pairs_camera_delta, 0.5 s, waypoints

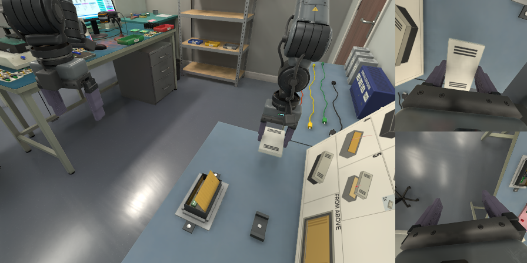R -286 -49 480, -1 78 63, 98 12 -14, 94. L 236 23 624, -1 78 62, -92 -25 30, 65. Base. Camera 493, 1 -78 -62

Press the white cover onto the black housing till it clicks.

R: position x=+0 y=+0 z=+0 | L: position x=-164 y=+70 z=-98 rotation rx=+0.1 ry=+1.4 rz=+1.1 grip=-10 | base forward=+0 left=+0 turn_left=+0.0
